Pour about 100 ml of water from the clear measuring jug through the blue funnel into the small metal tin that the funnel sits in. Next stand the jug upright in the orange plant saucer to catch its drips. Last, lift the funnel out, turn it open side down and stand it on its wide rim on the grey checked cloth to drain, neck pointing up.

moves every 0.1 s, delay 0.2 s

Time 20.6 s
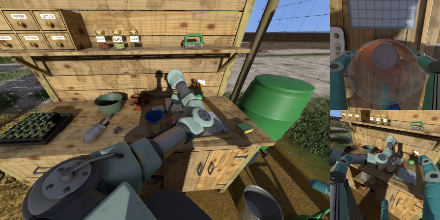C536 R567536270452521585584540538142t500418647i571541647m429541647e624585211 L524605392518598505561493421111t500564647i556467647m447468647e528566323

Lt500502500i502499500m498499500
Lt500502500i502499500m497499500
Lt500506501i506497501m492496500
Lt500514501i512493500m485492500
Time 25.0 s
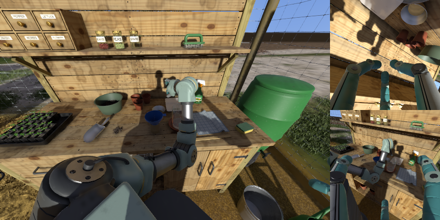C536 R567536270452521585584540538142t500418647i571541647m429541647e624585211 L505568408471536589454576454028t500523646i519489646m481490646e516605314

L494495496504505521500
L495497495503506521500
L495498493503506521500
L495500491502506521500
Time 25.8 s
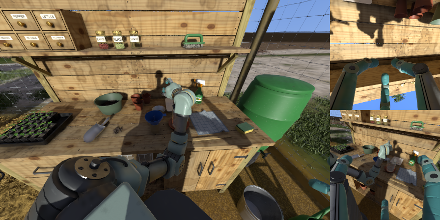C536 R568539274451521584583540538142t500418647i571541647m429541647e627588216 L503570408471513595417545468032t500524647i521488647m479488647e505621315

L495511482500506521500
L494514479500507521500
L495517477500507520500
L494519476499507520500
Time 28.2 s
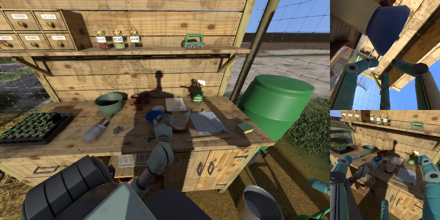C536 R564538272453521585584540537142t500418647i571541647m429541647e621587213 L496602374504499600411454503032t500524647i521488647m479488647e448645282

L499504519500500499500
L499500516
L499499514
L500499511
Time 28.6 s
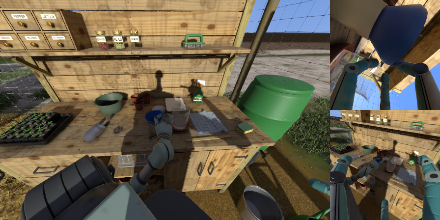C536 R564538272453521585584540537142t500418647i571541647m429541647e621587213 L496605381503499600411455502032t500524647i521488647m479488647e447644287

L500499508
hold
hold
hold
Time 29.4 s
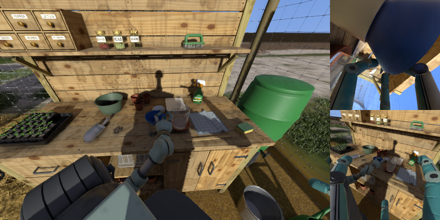C536 R564538272453521585584540537142t500418647i571541647m429541647e621587213 L496605385504499600410455503028t500522647i519489647m481489647e447643290

Lt500495500i495503500m505503500
Lt500495500i495503500m505503500
Lt500495500i495503500m505503500
Lt500495500i495503500m505503500
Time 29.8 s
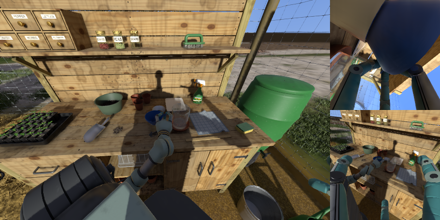C536 R564538272453521585584540537142t500418647i571541647m429541647e621587213 L496605385504499600411455503014t500515647i513493647m487493647e447643290

Lt500495500i495503500m505503500
Lt500494499i499500499m506503499
Lt500494499m501500499
Lt500493496i488507494m510505494
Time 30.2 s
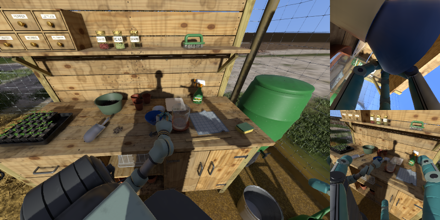C536 R564538272453521585584540537142t500418647i571541647m429541647e621587213 L496605385504499600411455503005t500510647i510494648m492496648e447643290

Lt500487492i479512487m518510487
Lt500482488i473516481m524514481
L499498499
L499496499t500483489
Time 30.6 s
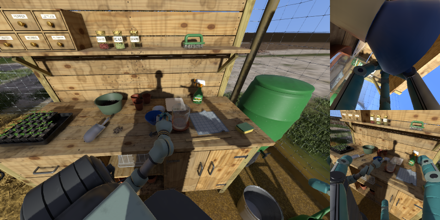C536 R564538272453521585584540537142t500418647i571541647m429541647e621587213 L496605385504499600411455503000t500507646i509495647m494497646e447643290

L499491499
L499485500
L499479500
L499474500
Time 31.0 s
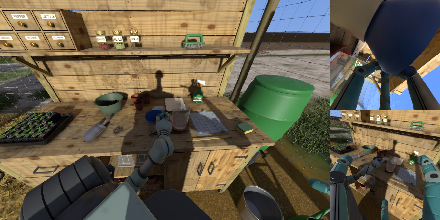C536 R564538272453521585584540537142t500418647i571541647m429541647e621587213 L496604385504499600411455503000t500506646i508495647m494497646e448643291

L499470499
L499469499
L499472499
L499478499
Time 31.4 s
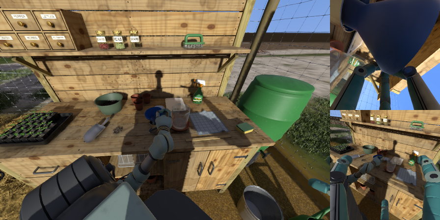C536 R564538272453521585584540537142t500418647i571541647m429541647e621587213 L496595385504499600410456503000t500506646i508495647m494497646e452642296

L499486499
hold
hold
hold
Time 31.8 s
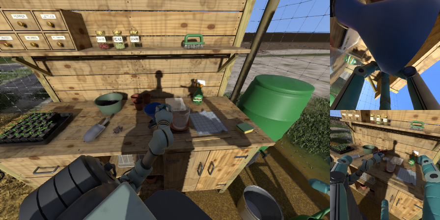C536 R569539274451521584583540538142t500418647i571541647m429541647e627589216 L499589385502499600410455501000t500506646i508495647m494497646e459642300

hold
hold
hold
L500499500
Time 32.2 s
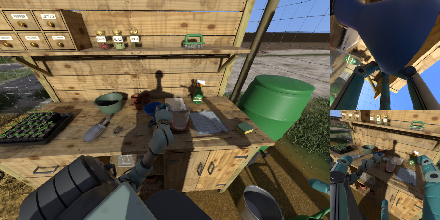C536 R569539274451521584583540538142t500418647i571541647m429541647e627589216 L499589385501499600410456501000t500506646i508495647m494497646e459642300

hold
hold
hold
L500498500499500502500
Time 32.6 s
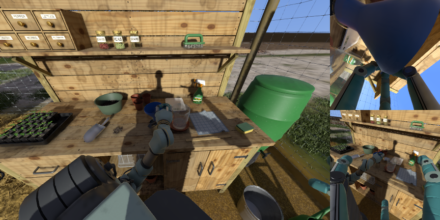C536 R569539274451521584583540538142t500418647i571541647m429541647e627589216 L499589385501499600410455501000t500506646i508495647m494497646e459642300

L500497501498500505500
L502495503496500509500
L504494505495499513500
L506493506493499516500
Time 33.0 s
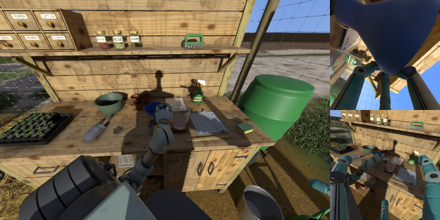C536 R564538272453521585584540537142t500418647i571541647m429541647e621587213 L497588385503500600412452503000t500506646i508495647m494498646e456640302

L506492507492498519500
L507491507492499520500
L507492507491499521500
L508493506491500521500
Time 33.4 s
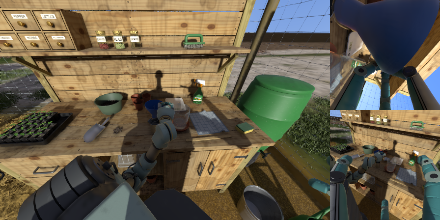C536 R569539274451521585583540538142t500418647i571541647m429541647e627589216 L501587388499509600423436505000t500506646i508495647m494498646e467638309

L509494505490500521500
L510495504490501520500
L511495503490502520500
L511496503490502521500
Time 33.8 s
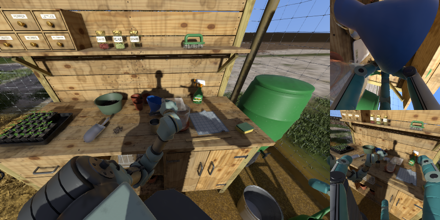C536 R569539274451521584583540538142t500418647i571541647m429541647e627588216 L504586390495519598441420513000t500506646i508495647m494498646e476633315

L511496503490502521500
L512496503491502521500
L513497502491503520500
L515498501491504520500
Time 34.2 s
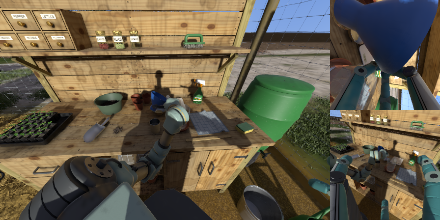C536 R569539274451521585583540538142t500418647i571541647m429541647e627588216 L508585392491529595463410524000t500506646i508495647m494498646e486628318

L516498500491504520500
L516498500491505521500
L517498500492505521500
L517499500492505521500
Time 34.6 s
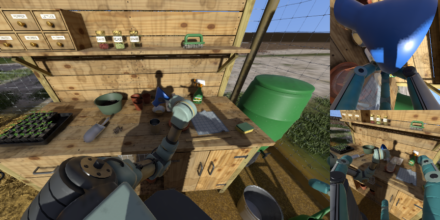C536 R569539274451521585583540538142t500418647i571541647m429541647e627588216 L514585392487537592487407535000t500506646i508495647m494498646e496624318

L517499500492505520500
L518499500492506520500
L519499500492507520500
L520500500492507521500
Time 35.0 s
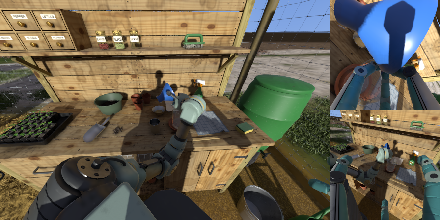C536 R569539274451521585583540538142t500418647i571541647m429541647e627588216 L520585393483542589513411545000t500506646i508495647m494498646e504620317

L520500499492507521500e517488499
L520499500493507520500
L521499500493507520500
L521500500493507520500
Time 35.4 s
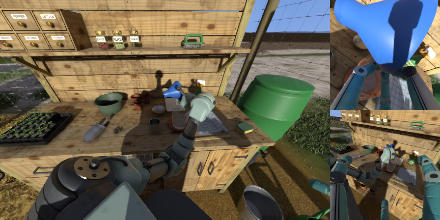C536 R569539274451521585583540538142t500418647i571541647m429541647e627588216 L527586393479546586538423551000t500506646i508495647m494498646e511616316

L522502500492508520500
L523503500493508520500
L525505501493508520500
L525506501493508520500
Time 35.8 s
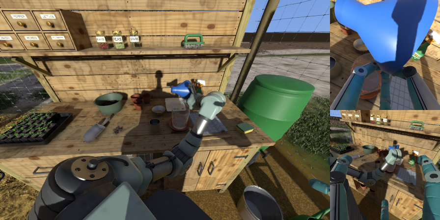C536 R569539274451521585583540538142t500418647i571541647m429541647e627588216 L535586393475548584560440553000t500506646i508495647m494498646e517611314

L524507502493508520500
L523509502493508520500
L521512502494508520500
L519517502494508520500
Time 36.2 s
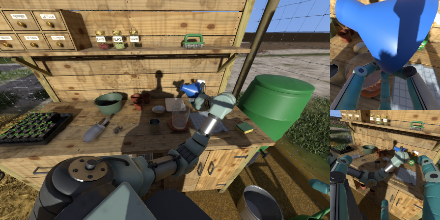C536 R567536270452521585584540538142t500418647i571541647m429541647e624585211 L543586390471549582578462550000t500506646i508495647m494498646e520604310

L517521501494508520500
L514524501494508520500
L512527501495508520500
L508530501495507521500
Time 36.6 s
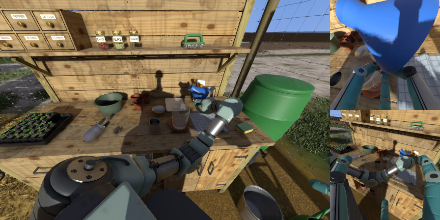C536 R567536270452521585584540538142t500418647i571541647m429541647e624585211 L550592391466547582589486544000t500506646i508495647m494498646e521603309

L504533500495507521500e495505501
L499534499494507521500
L496534499494506521500
L496529499494506521500
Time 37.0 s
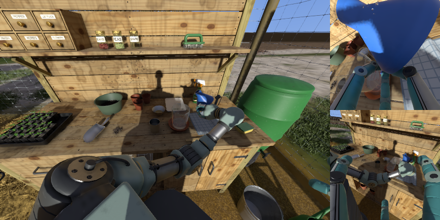C536 R567536270452521585584540538142t500418647i571541647m429541647e624585211 L554603391462543582592513537000t500506646i508495647m494498646e520605308

L496523500494506521500
L496517500494506520500
L496513500494505520500
L496510500494505520500
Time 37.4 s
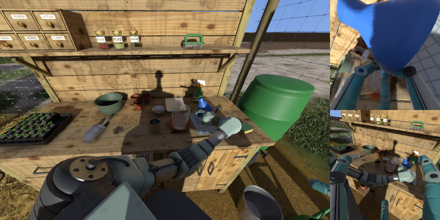C536 R567536270452521585584540538142t500418647i571541647m429541647e624586211 L553614391457538582588539528000t500506646i508495647m494498646e519608307

L496510500494505520500
L496510500495505517500
L496511500496504514500
L497512500498502508500
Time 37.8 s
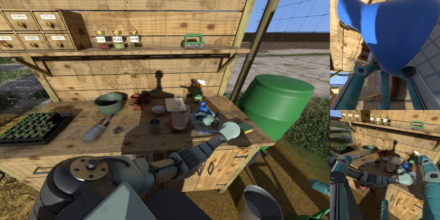C536 R567536270452521585584540538142t500418647i571541647m429541647e624586211 L552618391453533582577561519000t500506646i508495647m494498646e519608307

L497513500499501505500
L498513500
L498511499
L498508499
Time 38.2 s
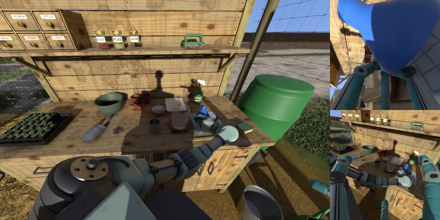C536 R567536270452521585584540538142t500418647i571541647m429541647e624586211 L551623391452530582570570516000t500506646i508495647m494497646e519609306

L498505499
hold
hold
hold
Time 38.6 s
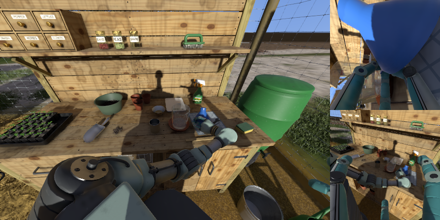C536 R567536270452521585584540538142t500418647i571541647m429541647e624586211 L551626391452530583570570516000t500506646i508495647m494497646e519609306

hold
hold
hold
L497498499
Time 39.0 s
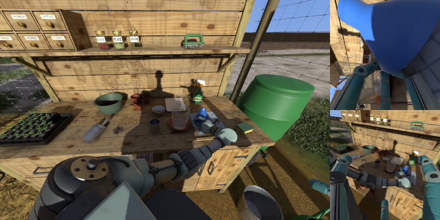C536 R567536270452521585584540538142t500418647i571541647m429541647e624586211 L551626391452530583570570515000t500506646i508495647m494497646e519609306

hold
hold
hold
Lt500487492i481512487m518510488
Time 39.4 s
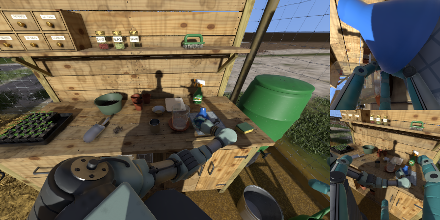C536 R567536270452521585584540538142t500418647i571541647m429541647e624586211 L551626391452530583570570515000t500506646i508495647m494497646e518609306

Lt500496497i493504496m506503496
Lt500501500i501500500m499500500
Lt500502500i501499500m498499500
Lt500503500i502498500m497498500
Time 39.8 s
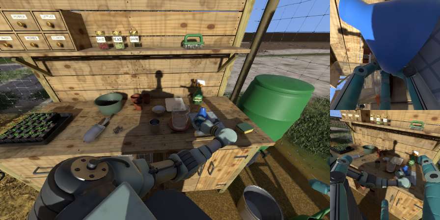C536 R567536270452521585584540538142t500418647i571541647m429541647e624586211 L551626391452530583570570515001t500508646i509495647m494498646e518609306

Lt500503500i502498500m497498500
Lt500507500i505497499m494496500
Lt500508500i505497499
Lt500505500i502499499m496497500
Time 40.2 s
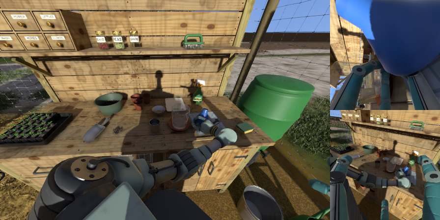C536 R567536270452521585584540538142t500418647i571541647m429541647e624586211 L551626391452530583570570515008t500512646i512493648m490496646e518609306

Lm498498501
Lt500499500
L498499499499499498500
L498500499499499495500
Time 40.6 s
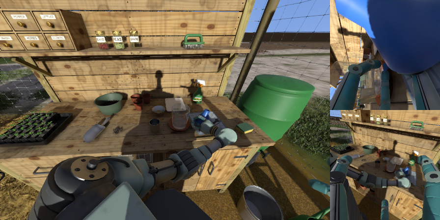C536 R567536270452521585584540538142t500418647i571541647m429541647e624586211 L551626391452530583570570515019t500518646i515491646m486492646e518609306

L498501498498498491500
L498502498497497489500
L498502497497497488500e499498505
L498502497497496487500
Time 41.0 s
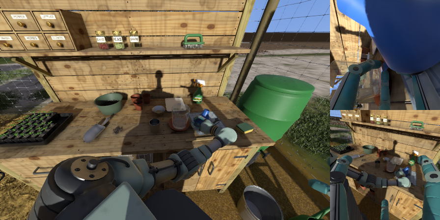C536 R567536270452521585584540538142t500418647i571541647m429541647e624586211 L551627391453534581574565516018t500517646i515491646m485492647e518609306

L497503497497497486500
L497503498497496486500
L497503497497497487500
L498501496497497489500
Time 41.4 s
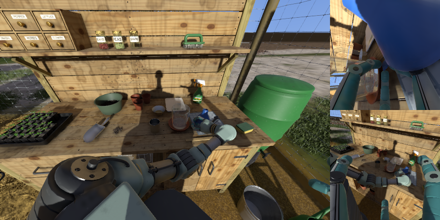C536 R567536270452521585584540538142t500418647i571541647m429541647e624585211 L551629390456545578583553516018t500517646i515491646m485492647e517610307

L497501492498498492500
L497499489
L497499486500499498500
L497499485
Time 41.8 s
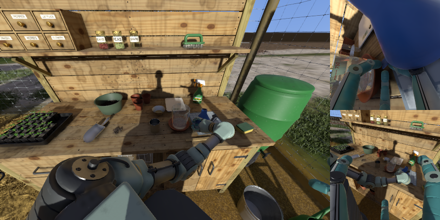C536 R567536270452521585584540538142t500418647i571541647m429541647e624585211 L551630388459552575588543518018t500517646i515491646m485492647e516612305

L498499485
L498498484
L499493483
L501485483
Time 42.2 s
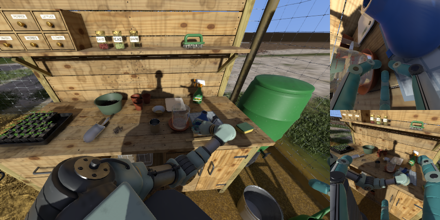C536 R567536270452521585584540538142t500418647i571541647m429541647e624585211 L550630383459553575589542518018t500517646i515491646m485492647e516615301

L505476481
L508468480
L509461480e515488495
L509458481e516485498
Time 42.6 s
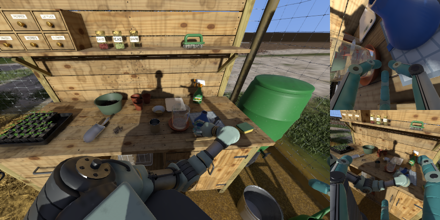C536 R567536270452521585584540538142t500418647i571541647m429541647e624585211 L552625377460553575589542518018t500517646i515491646m485492647e519615296

L507454484e516482501
L506451487t500505500i504498500m496498499e518478502
L504448489t500513500i511494500m489493499e517476506
L504448490t500520500i518490500m482489500e516474509
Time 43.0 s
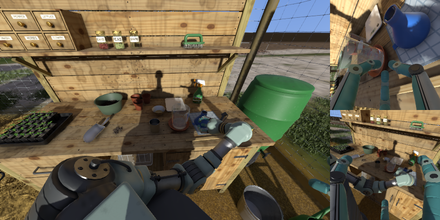C535 R567539273451521585584540538142t500418647i571541647m429541647e624588215 L555613374459553575589542518018t500517646i515491646m485492647e525613298

L503456492t500525500i522487500m478487500e513477509
L502467494t500526500i524486500m476486500e511481505
L500481496t500526500i524486500m476486500e507488503
Lt500527500i524486500m475486500
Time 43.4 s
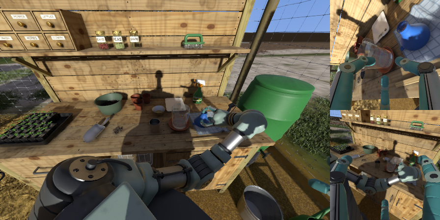C535 R567539273451521585584540538142t500418647i571541647m429541647e624588215 L557597371459553575589542518065t500542647i535480647m466480647e530605300

Lt500527500i521488500m476487500
L498499500500500500500t500516500i518490499m482490499
Lt500507500
Lt500505500
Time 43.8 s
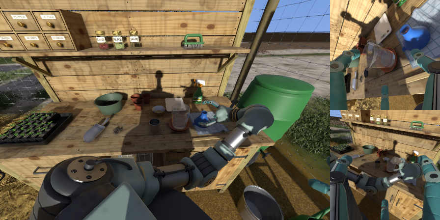C535 R566539273451521585584540538142t500418647i571541647m429541647e624588215 L557594370459553574589542518134t500576647i563463647m435463647e530604299

Lt500504499
Lt500501499
Lt500499500
hold
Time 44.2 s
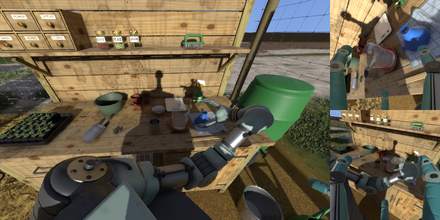C535 R567539273451521585584540538142t500418647i571541647m429541647e624588215 L557594370459553574589543518142t500583647i571459646m429459646e530604299

hold
hold
hold
hold
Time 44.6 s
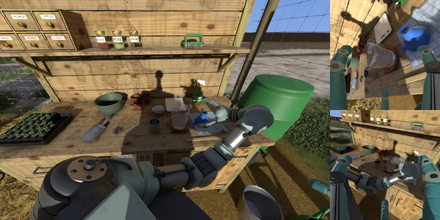C535 R567539273451521585584540538142t500418647i571541647m429541647e624588215 L557594370459553574589543518142t500582647i571459646m429459646e530604299

hold
hold
hold
hold
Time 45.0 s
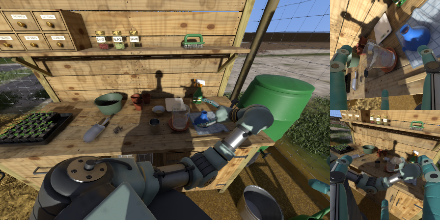C535 R567539273451521585584540538142t500418647i571541647m429541647e624588215 L557594370459553574589543518142t500582647i571459646m429459646e530604299

hold
hold
hold
hold
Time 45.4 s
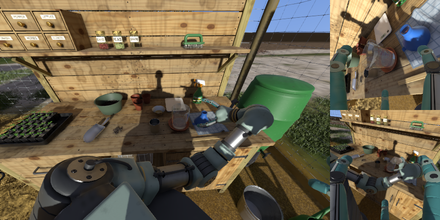C535 R567539273451521585584540538142t500418647i571541647m429541647e624588215 L557594370459553574589543518142t500582647i571459646m429459646e530604299

done
